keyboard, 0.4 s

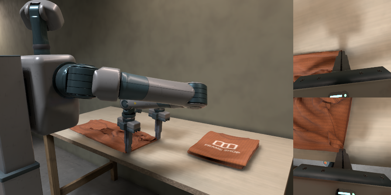R -111 477 1034, -7 100 6, 71 9 -70, 3. L 54 479 1202, -7 100 6, 71 9 -70, 2. Base. Camera 503, -1 19 98, 100 3 0

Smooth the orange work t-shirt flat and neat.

R> f3 z10 L> f2 z10
